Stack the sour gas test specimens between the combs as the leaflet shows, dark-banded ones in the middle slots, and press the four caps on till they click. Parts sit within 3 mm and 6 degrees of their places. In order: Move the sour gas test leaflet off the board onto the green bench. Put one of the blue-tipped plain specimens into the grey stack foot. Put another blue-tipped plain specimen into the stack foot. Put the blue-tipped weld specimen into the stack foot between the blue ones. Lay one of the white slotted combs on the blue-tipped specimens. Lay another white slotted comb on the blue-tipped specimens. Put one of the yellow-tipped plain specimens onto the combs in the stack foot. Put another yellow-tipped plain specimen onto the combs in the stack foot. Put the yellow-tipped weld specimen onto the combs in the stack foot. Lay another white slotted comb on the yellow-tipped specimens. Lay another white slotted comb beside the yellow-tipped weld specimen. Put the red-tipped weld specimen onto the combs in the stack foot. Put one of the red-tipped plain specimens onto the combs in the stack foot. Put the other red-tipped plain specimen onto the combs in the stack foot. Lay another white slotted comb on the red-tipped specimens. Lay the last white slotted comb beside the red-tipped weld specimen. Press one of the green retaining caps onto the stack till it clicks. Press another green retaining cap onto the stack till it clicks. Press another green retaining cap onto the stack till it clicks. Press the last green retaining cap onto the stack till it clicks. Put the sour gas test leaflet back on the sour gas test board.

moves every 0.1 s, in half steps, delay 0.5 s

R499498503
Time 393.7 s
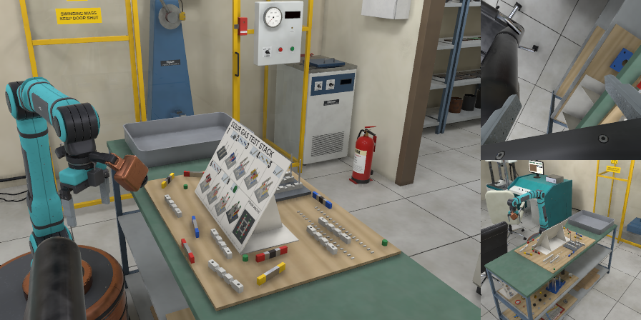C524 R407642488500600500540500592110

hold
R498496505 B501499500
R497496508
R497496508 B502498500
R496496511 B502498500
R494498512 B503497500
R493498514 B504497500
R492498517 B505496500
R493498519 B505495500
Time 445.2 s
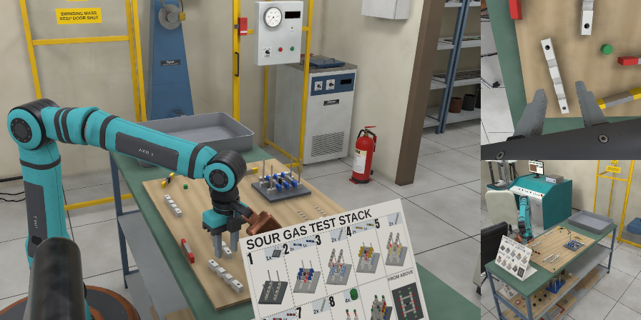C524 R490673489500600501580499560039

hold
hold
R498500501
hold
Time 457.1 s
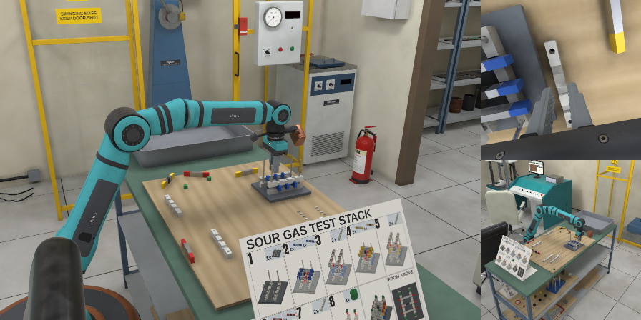C524 R533683640500600500458500591020

hold
R499498498500500500481
hold
hold
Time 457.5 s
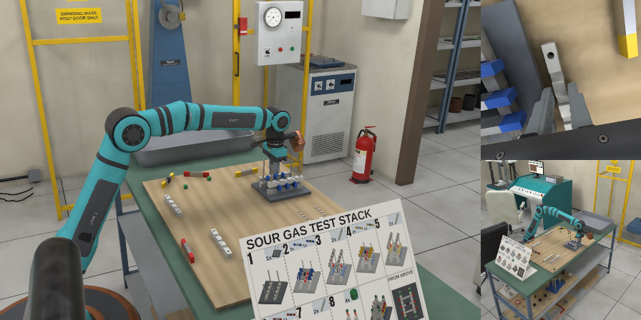C524 R532688639500600500458500591020

R497496499
R497492499
R497474499
R497452499
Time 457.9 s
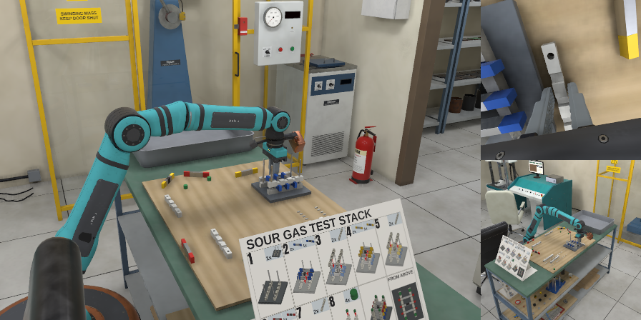C524 R532688639500600500458500591014

R498418496
R496392491
R498374481
R497370470
R497380455
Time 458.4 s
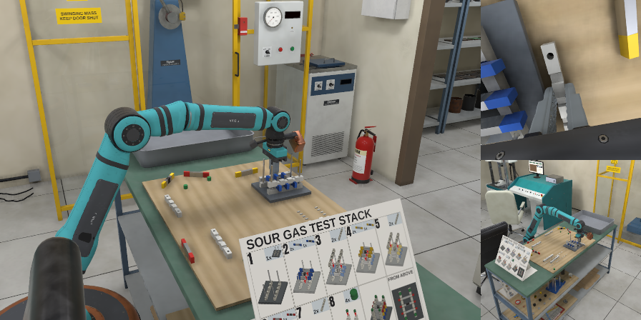C524 R533688639500600500458500591014

R497396442
R496422427
R497448419
R496478431
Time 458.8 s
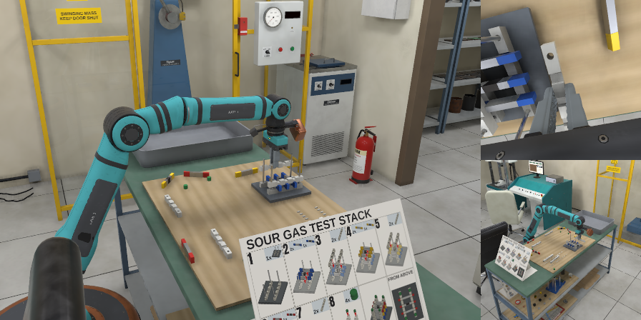C524 R533673638500600500458500591014

R496498453
R497508475
R497504488
hold
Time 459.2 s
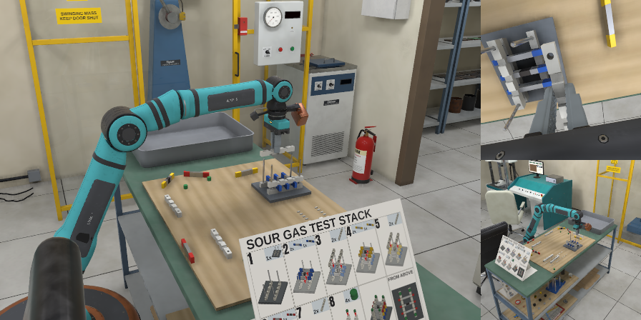C524 R533657631500600500458500591014

hold
hold
hold
R497498499
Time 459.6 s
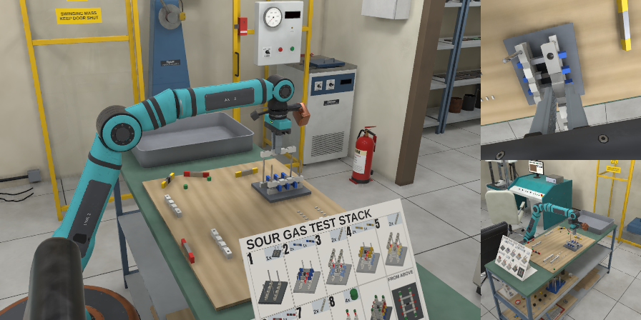C524 R532655622500600500458500591014

R497500499
R497504499
R497508499
R497510499
R496512500
R497512499
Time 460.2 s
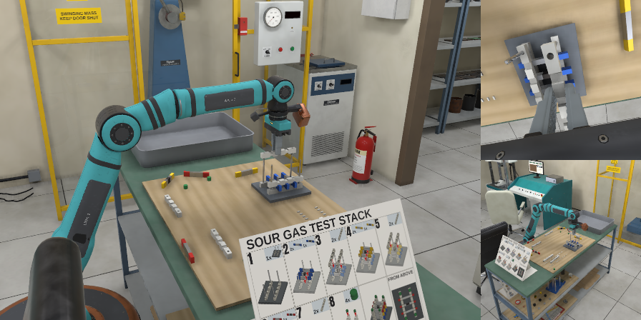C524 R532655621500600500458500591014

R497512499
R497510499
R497512499
R497512499
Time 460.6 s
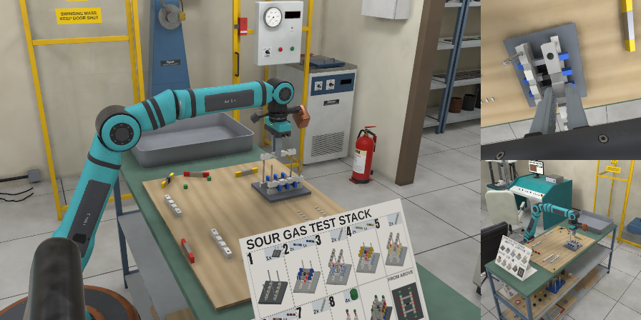C524 R532657621500600500458500591014

R497512499
R497512499
R497512499
R497512499
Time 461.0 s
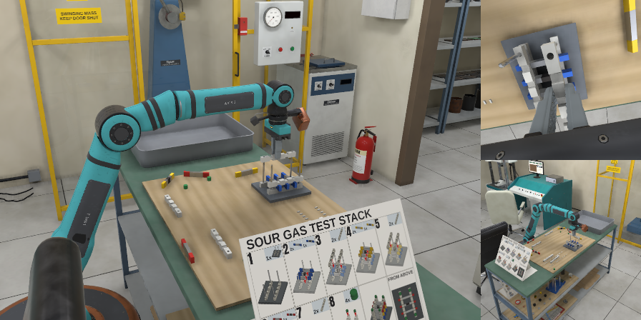C524 R532660621500600500458500591014

R497512499
R497512499
R497512499
R497512499
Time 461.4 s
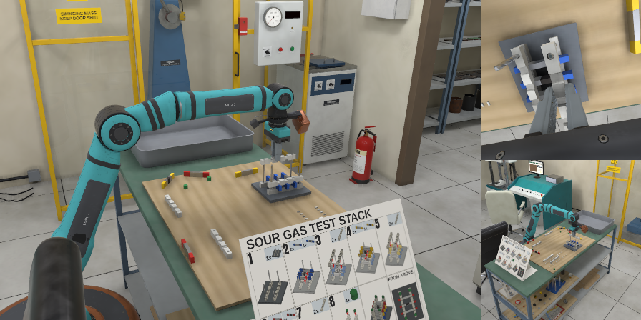C524 R532662621500600500458500591014

R497510499
R497510499
R497510499
R497512499
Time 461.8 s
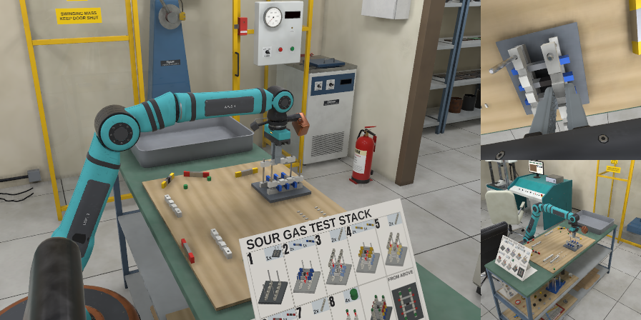C524 R532664621500600500458500591014

R497512499
R497512499
R497512499
R497512499
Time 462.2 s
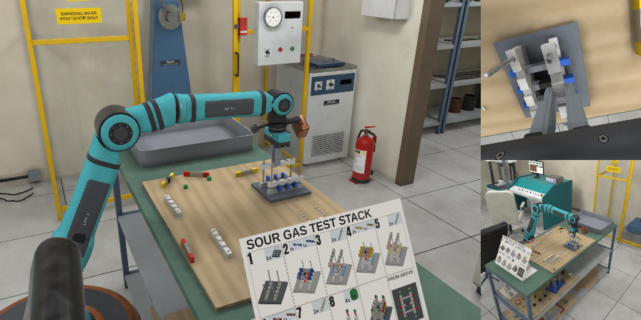C524 R532667621500600500458500591014

R497512499
R497512499
R497512499
R497512499
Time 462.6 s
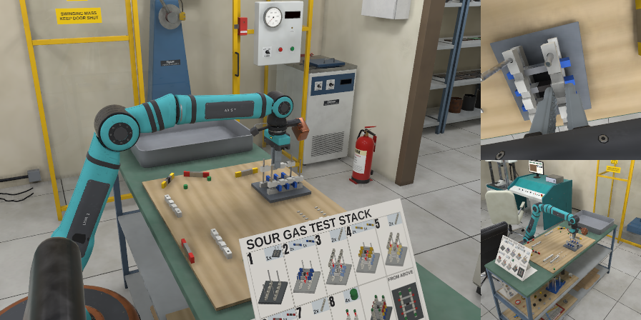C524 R532669621500600500458500591014

R497512499
R497512499
R497510499
R497510499
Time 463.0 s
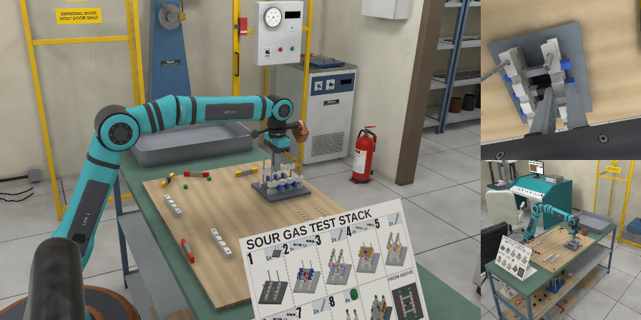C524 R532672621500600500458500591014

R497510499
R497512499
R497512499
R497510499
